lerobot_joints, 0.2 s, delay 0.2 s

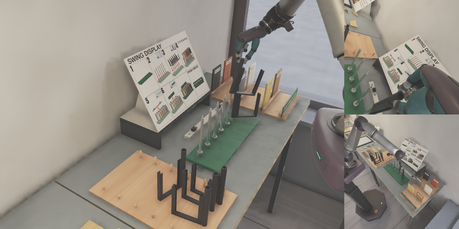R joints 52 41 -28 86 67 80 -125, 364 -404 309, 18 7 -98, 91 38 19, 2, tips 15 35 124, 16 59 125, 7 45 63, -10 43 56, -22 41 51. Torso joints 829. Base. Camera 393 773 773, 17 -83 -53, -98 -21 1
{"j1.pos": 51.6, "j2.pos": 41.0, "j3.pos": -27.5, "j4.pos": 86.5, "j5.pos": 67.1, "j6.pos": 80.1, "j7.pos": -125.3, "grip.pos": 2, "thumb_x.pos": 15.1, "thumb_y.pos": 35.0, "thumb_z.pos": 124.1, "index_x.pos": 15.7, "index_y.pos": 59.2, "index_z.pos": 124.8, "middle_x.pos": 6.9, "middle_y.pos": 45.0, "middle_z.pos": 62.6, "ring_x.pos": -10.2, "ring_y.pos": 42.6, "ring_z.pos": 56.2, "little_x.pos": -21.7, "little_y.pos": 41.5, "little_z.pos": 51.1, "t1.pos": 829.0, "forward.pos": 0.0, "left.pos": 0.0, "turn_left.pos": 0.0}

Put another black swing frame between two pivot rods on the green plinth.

{"j1.pos": 44.3, "j2.pos": 42.7, "j3.pos": -28.7, "j4.pos": 86.5, "j5.pos": 63.0, "j6.pos": 70.9, "j7.pos": -119.9, "grip.pos": 0, "thumb_x.pos": 15.1, "thumb_y.pos": 41.0, "thumb_z.pos": 122.1, "index_x.pos": 16.7, "index_y.pos": 52.9, "index_z.pos": 123.0, "middle_x.pos": 6.9, "middle_y.pos": 45.0, "middle_z.pos": 62.5, "ring_x.pos": -10.5, "ring_y.pos": 42.0, "ring_z.pos": 56.8, "little_x.pos": -21.1, "little_y.pos": 40.6, "little_z.pos": 51.8, "t1.pos": 828.9, "forward.pos": 0.1, "left.pos": 0.0, "turn_left.pos": 0.0}
